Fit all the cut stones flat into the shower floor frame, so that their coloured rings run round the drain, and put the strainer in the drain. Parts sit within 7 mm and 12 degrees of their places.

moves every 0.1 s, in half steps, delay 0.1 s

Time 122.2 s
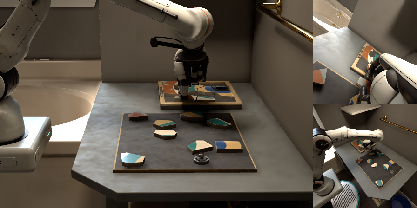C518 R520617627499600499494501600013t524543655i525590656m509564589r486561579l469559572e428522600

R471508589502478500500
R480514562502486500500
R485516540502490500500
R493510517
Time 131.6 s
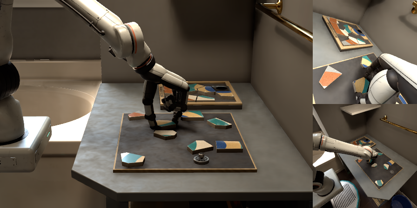C518 R507624591499600500585500552031t521530677i522604678m509562601r486557591l470556582e396510597

Rm500500495r500500496l501501497
Rr500501496l500501497
Rm500500496r500501496l500501497
R500492500m500500496r500501496l500501497
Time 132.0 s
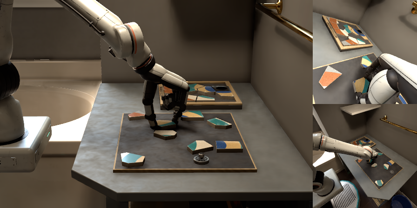C518 R507624591499600500585500552031t521530677i521603678m509561596r486557586l470558577e396510597

R498478500
R503462507500504500500m500501496r499501497l500501497
R511454520500510500500
R524458538500520500500m500502498r499502498l500501498
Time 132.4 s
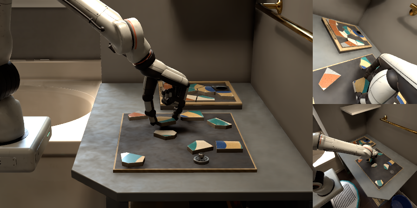C518 R508619592499600501586500550031t521530677i521603678m509562591r486558581l469559574e393509599

R537470557498528500500
R542484564498532500500
R540492563500532498500m500501499r500502499
R537496559500530498500
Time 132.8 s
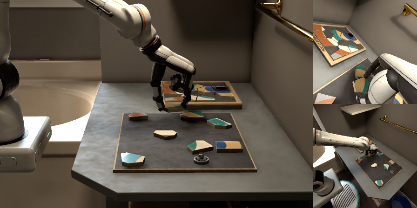C518 R516614603498600500595502531032t521530677i521603678m509564590r486560580l469560573e393509601

R536496554500528498500
R534498552499526496500
R532498552499526496500
R532498554500526498500
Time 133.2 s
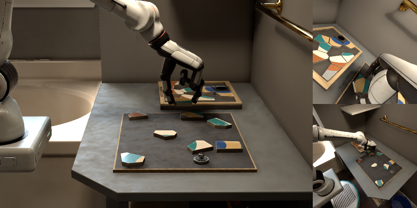C518 R524614615499600500599501510032t521530677i521603678m509564589r486561580l469560572e397509604

R534498554500528498500
R537498557500530498500
R541498561500532498500
R549498575498538500500
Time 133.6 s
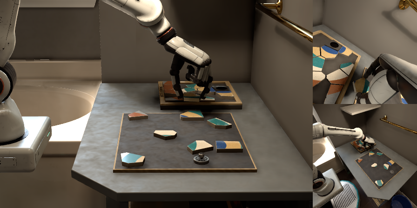C518 R532614627499600500599501488032t521530677i521603678m509564589r486561580l469560572e405512608

R558498589498546500500
R560502591498548498500
R554506582498542498500
R539512561500532498500
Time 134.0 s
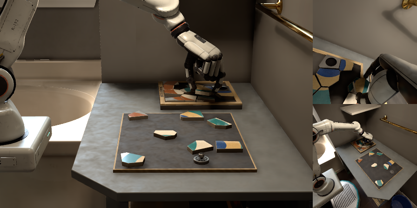C518 R544614645499600499590500456032t521530677i521603678m509564589r486561580l469560572e422521621

R524516538500520498500
R511512518500510498500
hold
hold
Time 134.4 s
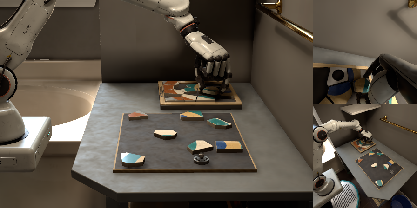C518 R549617653500600499583499444032t521530677i521603678m509564589r486561580l469560572e428525625

hold
hold
hold
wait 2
R498502498
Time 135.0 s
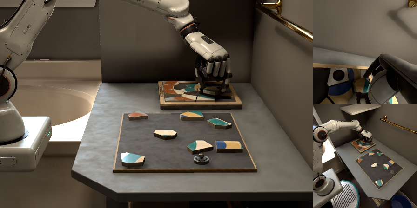C518 R549617653500600499583499444032t521530677i521603678m509564589r486561580l469560572e428525625

R498510498500500502500
R498516498
R498516498
R498512498
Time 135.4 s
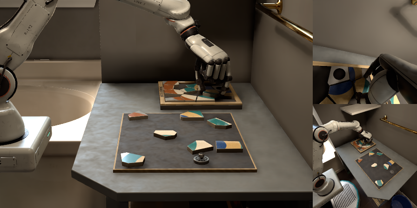C518 R549621653499600499583500444032t521530677i521603678m509564589r486561580l469560572e429526626

R498508498
Rt500516497
hold
hold
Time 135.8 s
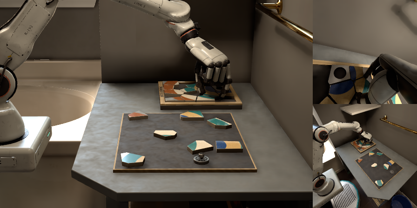C518 R549622653499600499583500444032t521530676i521603678m509564589r486561580l469560572e429526626

R498498498t500508499i501493499
Rt501500500i500499500
Rt501499500i500501500
Rt501498500i500501500
Rt500498500i500502500
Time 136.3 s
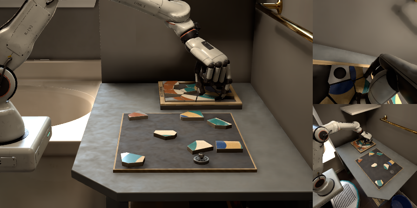C518 R549622653499600499583500444035t521528677i521605678m509564589r486561580l469560572e429526626

Rt500498500i500502500
hold
Rt500499500m500498507r500500504l500500503
Rt500499500m500499508r500499506l501497507
Rm500500508r500495507l500498505
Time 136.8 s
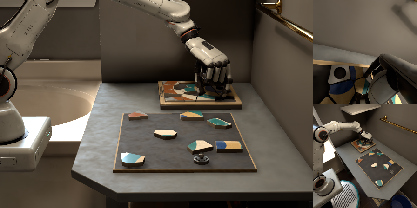C518 R549622653499600499583500444037t521526677i521607678m509563593r486561582l469559574e429526626

Ri501500500m500500508r500497507l501497507
Rm500499507r500501505l501499506
Rm500499506r500501505l501498504
R498492500t500496500i500504500l501500502
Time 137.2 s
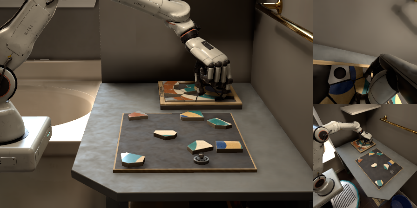C518 R549622653499600499583500444038t521526677i522607678m509562603r486559590l470556583e429526626

R498478498
R494464489502506500500t500497500r500499502l500500501
R486458471502516498500r500499501
R473466445505534497500
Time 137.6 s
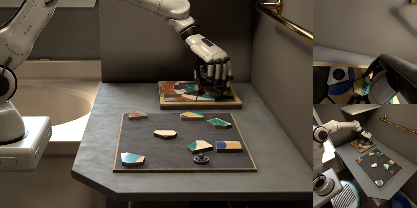C518 R548617651499600500581500442043t521522677i521611678m509562605r486557593l470555584e427524624

R459482416507554493500
R447496390510570489500
R437500376511580484500
R436504380507578483500
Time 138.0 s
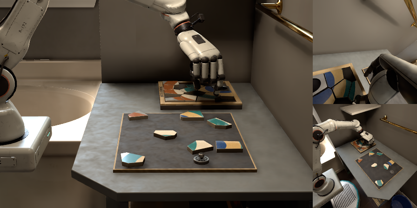C518 R540614633508600505550500413043t522522677i521611678m509562605r486557594l469555585e420519618

R444510394504570487500
R459518418501554494500
R473524445498536500500
R484522471496520501500
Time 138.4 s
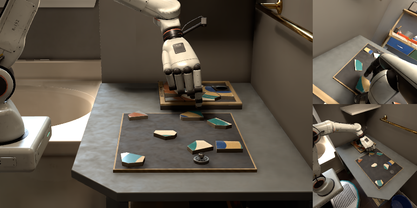C518 R530616613520598503506502400043t521522677i521611678m509562605r486557594l469555585e418517615

R494512489
R496502497
hold
hold
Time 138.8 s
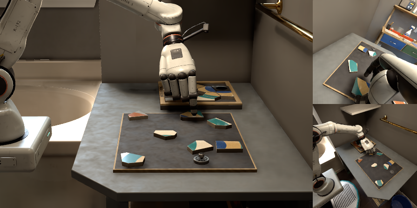C518 R529619610519598500500500400043t521522677i521611678m509562605r486557594l469555585e419518615

hold
R498508500
R498518500
R498524500
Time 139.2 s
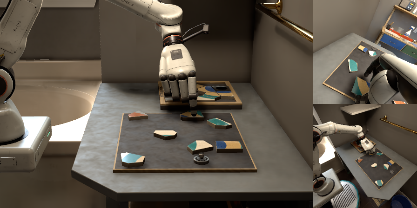C518 R529621610519598500500500400043t521522677i521611678m509562605r486557594l469555585e420518615

R498522500
R498514498
R498506498
R498502498
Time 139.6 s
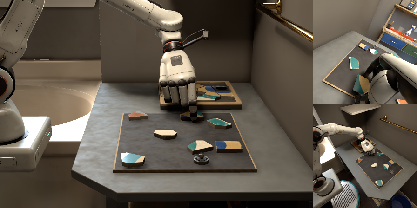C518 R529624610519598500500500400043t521522677i521611678m509562605r486557594l469555585e421519616

hold
R498500500
hold
Rt500504500i500497500
Rt500506500i500495500
Rt500506500
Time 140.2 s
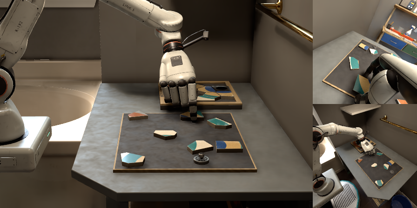C518 R529624610519598499500499400039t522525677i521610678m509562605r486557594l469555585e421519616

Rt500505500i500495500
Rt499500500i500496500
Ri500496500
Rt500499500i500495500
hold
Rt500502500i500499500
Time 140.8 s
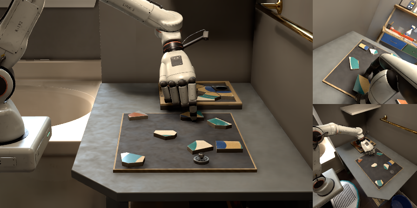C518 R529624610519598499500499400036t521526677i521605678m509562605r486557594l469555585e421519616

Rt500508499i500494499m500500499r500500499l501500499
Rt501513498i501489498m500499495r500500496l501501496
Rt501517497i502485497
Rm500500495r500500496l501501496
Rt501517497i502486498m500500495r500500496l501501496
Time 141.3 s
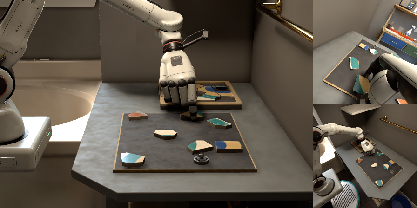C518 R529625610519598500500499400033t521528677i522603677m509561600r486557589l470556580e421519616

Ri501486498r500500496
Rm500500496r500501496l500501497
Rm500500496r500501496l500501497
R498498498
